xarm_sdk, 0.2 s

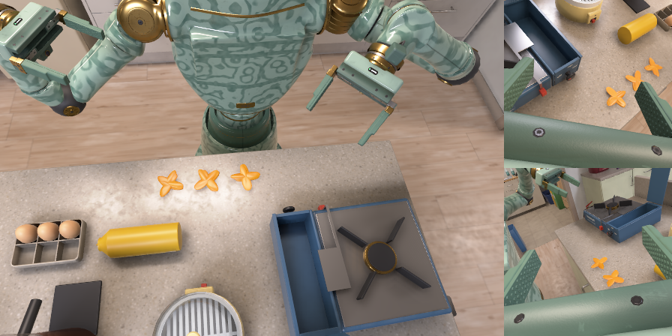R 297 -329 334, 42 90 -14, 91 -42 1, 110. L 442 140 271, 57 -61 -55, -72 -69 2, 110. Camera 772 -87 772, -44 9 -89, 12 99 4
right.set_servo_cartesian([297.1, -328.9, 334.1, 175.8, -81.7, 69.2])
right.set_gripper_position(850)
left.set_servo_cartesian([442.5, 140.1, 270.7, 177.5, -56.7, -44.3])
left.set_gripper_position(850)

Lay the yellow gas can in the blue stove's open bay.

right.set_servo_cartesian([297.7, -328.9, 333.7, 175.8, -81.7, 69.2])
right.set_gripper_position(726)
left.set_servo_cartesian([443.0, 140.2, 270.2, 177.5, -56.7, -44.3])
